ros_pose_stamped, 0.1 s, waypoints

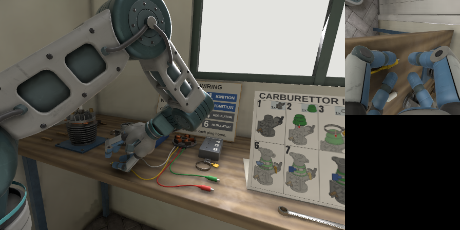R 457 -4 39, -23 73 -64, 54 65 54, 35, tips 0 -28 156, 26 0 156, 0 26 156, -26 0 156. Base. Camera 119 -434 316, 81 53 -25, 55 -83 4
pose: {position: {x: 0.4572, y: -0.0041, z: 0.0388}, orientation: {x: -0.214, y: -0.880, z: -0.362, w: 0.220}}
gripper: {position: 0.0348}
thumb: {thumb_x: 0.0000, thumb_y: -0.0276, thumb_z: 0.1565}
index: {index_x: 0.0265, index_y: 0.0000, index_z: 0.1563}
middle: {middle_x: 0.0000, middle_y: 0.0262, middle_z: 0.1563}
ring: {ring_x: -0.0262, ring_y: 0.0000, ring_z: 0.1563}
base: {forward: 0.0000, left: 0.0000, turn_left: 0.000}

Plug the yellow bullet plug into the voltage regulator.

pose: {position: {x: 0.4566, y: -0.0020, z: 0.0307}, orientation: {x: -0.220, y: -0.881, z: -0.356, w: 0.219}}
gripper: {position: 0.0284}
thumb: {thumb_x: 0.0000, thumb_y: -0.0236, thumb_z: 0.1555}
index: {index_x: 0.0215, index_y: 0.0000, index_z: 0.1543}
middle: {middle_x: 0.0000, middle_y: 0.0212, middle_z: 0.1543}
ring: {ring_x: -0.0212, ring_y: 0.0000, ring_z: 0.1543}
base: {forward: 0.0001, left: 0.0000, turn_left: 0.000}
